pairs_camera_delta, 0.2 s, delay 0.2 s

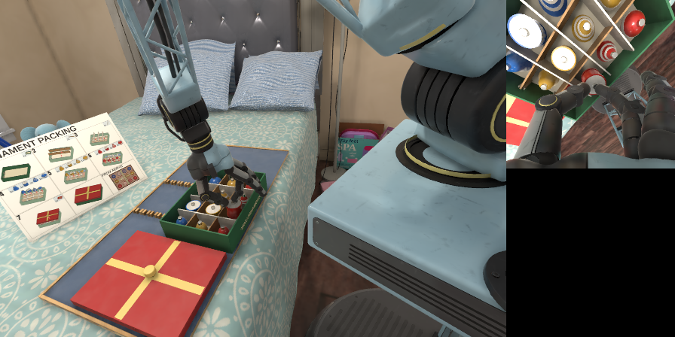R -72 84 739, 29 78 55, 92 -39 7, 7, tips 0 -12 176, 30 95 176, 0 18 178, -30 95 176. Base. Camera 570, -12 -84 -54

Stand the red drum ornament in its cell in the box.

position x=+3 y=+25 z=+16 rotation rx=+0.0 ry=-0.3 rz=+0.5 grip=-7 thumb thumb_x=+0 thumb_y=+13 thumb_z=-6 index index_x=+0 index_y=+0 index_z=+0 middle middle_x=+0 middle_y=-22 middle_z=-10 ring ring_x=+0 ring_y=+0 ring_z=+0
